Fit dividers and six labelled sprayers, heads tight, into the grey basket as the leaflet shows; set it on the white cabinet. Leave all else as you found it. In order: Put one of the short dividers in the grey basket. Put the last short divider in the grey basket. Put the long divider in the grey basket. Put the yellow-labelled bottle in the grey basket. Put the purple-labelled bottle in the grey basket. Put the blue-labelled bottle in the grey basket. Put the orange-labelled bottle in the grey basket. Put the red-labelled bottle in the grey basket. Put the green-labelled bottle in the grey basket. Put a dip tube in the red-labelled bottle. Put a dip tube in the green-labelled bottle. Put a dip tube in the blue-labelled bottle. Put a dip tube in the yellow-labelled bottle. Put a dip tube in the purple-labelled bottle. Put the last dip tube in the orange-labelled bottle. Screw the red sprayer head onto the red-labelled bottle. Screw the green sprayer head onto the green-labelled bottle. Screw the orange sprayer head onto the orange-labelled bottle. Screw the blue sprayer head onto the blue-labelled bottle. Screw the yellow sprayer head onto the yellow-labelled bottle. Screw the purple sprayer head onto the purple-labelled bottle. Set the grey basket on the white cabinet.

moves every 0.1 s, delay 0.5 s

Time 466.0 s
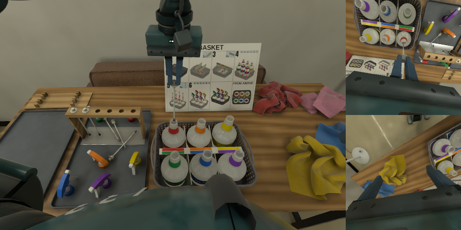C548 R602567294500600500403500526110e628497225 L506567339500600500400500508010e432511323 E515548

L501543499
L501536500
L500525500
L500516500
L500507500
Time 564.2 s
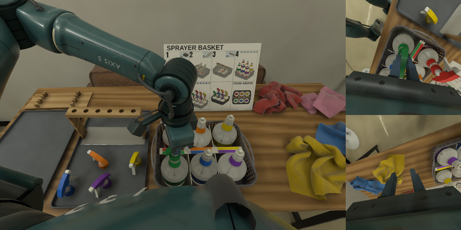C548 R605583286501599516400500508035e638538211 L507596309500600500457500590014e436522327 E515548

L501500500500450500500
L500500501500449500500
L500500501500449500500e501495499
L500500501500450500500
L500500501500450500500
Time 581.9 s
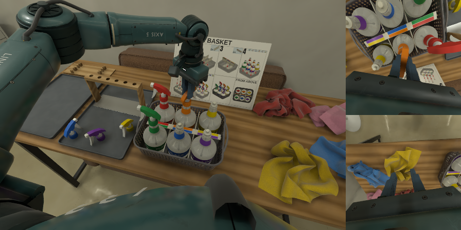C548 R605583286501599517400500508035e639538211 L518596362500600500435500576014e451531331 E515548

L501498500500476500500
L501499500500462500500
L500500500500452500500e503494500
L500500500500447500500
L501499500501447500500
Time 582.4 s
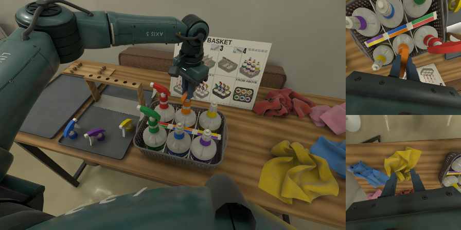C548 R604583286501599516400500508035e638538211 L518596362500600500433500575014e450531330 E515548

L501500500501446500500
L501500501500446500500
L500500501500447500500
L500500501501447500500e502492499
L500500500501446500500
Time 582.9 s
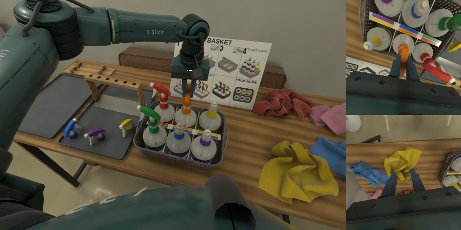C548 R604583286501599516400500508035e638538211 L519595362500600500400500504014e451529330 E515548

L500499500500446500500
L500500501500447500500
L500500501500447501500
L500500500500446501500
L500500500501446500500
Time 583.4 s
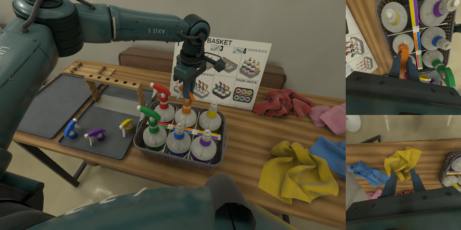C548 R605584286501599516400500508035e638538211 L519596362499600500452500412014e452527330 E515548

L499500500501446500500
L499500500500446500500e502492498
L500500500500446500500
L500500500501446501500
L499500500501446501500
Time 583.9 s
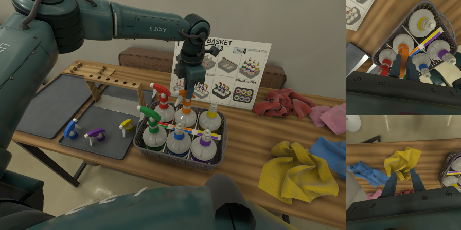C548 R604584286501599516400500508035e638538211 L519596362499600500548500412014e453525329 E515548

L499499500500446500500
L499500500500446500500
L500500500500446500500
L500500499501447500500e504489497
L500500499501447501500
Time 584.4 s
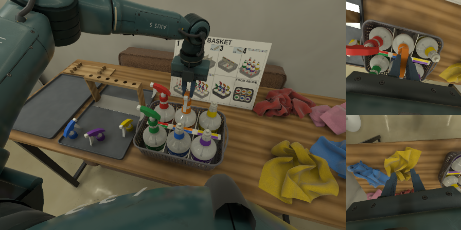C548 R604583286501599516400500508035e638538211 L519595362499600500600501494014e455521328 E515548

L500499499500446501500
L500500500500446500500
L500500500500446500500
L500501499500450500500
L499506499500468500500
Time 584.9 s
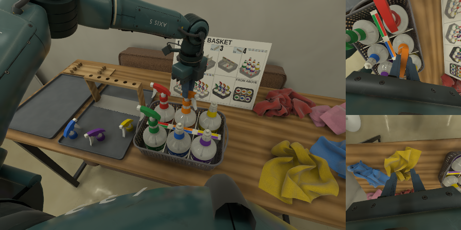C548 R605583286501599516400500508035e638538211 L518595362499600500559500581014e456517327 E515548

L498512499
L498515499499498501500
L498517499498502501500
L497519499498512501500
L497520499498525501500
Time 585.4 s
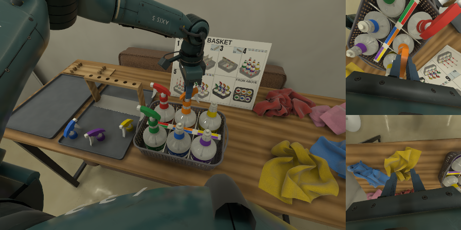C548 R604583286501599516400500508035e638538211 L519596362500600500476500597014e458513326 E515548

L497520500498539501500
L497521500498550501500
L497521500498555501500
L497521500497556501500
L497521500497555501500e499516504
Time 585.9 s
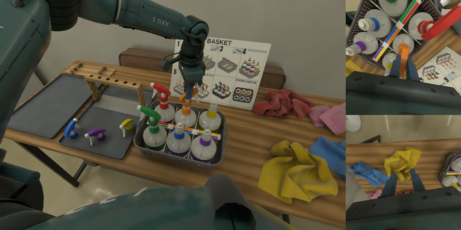C548 R605583287501599517400500508035e638538212 L519596363500600500491500600014e458515327 E515548

L497521500498555501500e499515504
L497521500498556501500e499516504
L497521500497556501500e500515503
L498521500497555501500e500516503
L498521500498555501500
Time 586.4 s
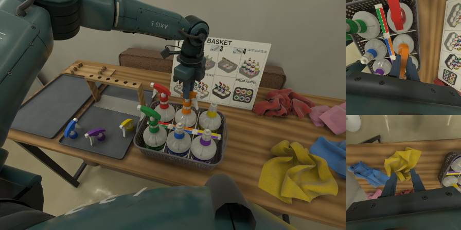C548 R605583287501599517400500508035e639538212 L519596363500600500576500565014e456519329 E515548

L498521500498556501500
L498521500498556501500
L498521500498556501500
L498521499498555501500
L498521499498555501500
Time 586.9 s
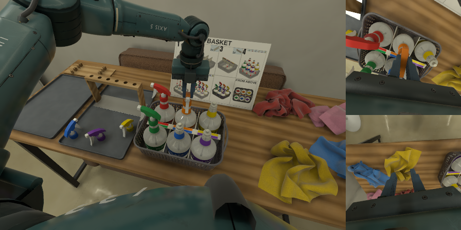C548 R605583287501599517400500508035e639538212 L519597363500600500598500481014e455522330 E515548

L498521499498556501500
L499521499498556501500
L499521499498556501500e501511501
L498521499498555501500e501510501
L498521498498555501500
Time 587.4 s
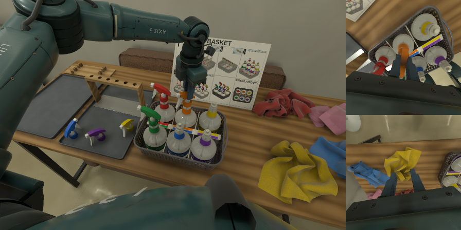C548 R605584287501599517400500508035e639538211 L519597363500600500527500404014e453526330 E515548

L498521498498556502500
L497521498498556501500
L497521498498555501500
L497521497498556501500
L497521497498556501500
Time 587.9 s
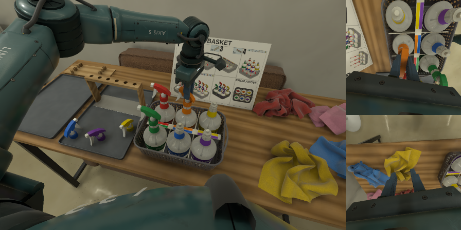C548 R605583286501599517400500508035e638538211 L519597363500600500433500426014e453528331 E515548

L496521498498556501500
L496521500498556501500e501509501
L496521500498552501500
L497521499498534501500
L497521499498514501500
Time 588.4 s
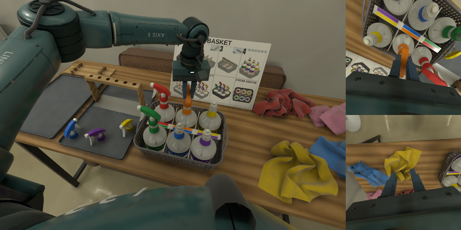C548 R605583287501599517400500508035e638538211 L519597362500600500401500517014e452531331 E515548

hold
hold
L498510499499503501500
L499501500500501501500
L499499500500490501500
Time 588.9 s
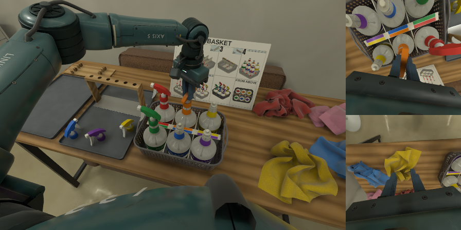C548 R605584287501599517400500508035e638538211 L519597363500600500434500575014e451532331 E515548

L499499500500477500500
L500499500500463500500
L500500500500453500500
L501500500500448500500
L501500500501447500500e504494500
L501500501501447501500
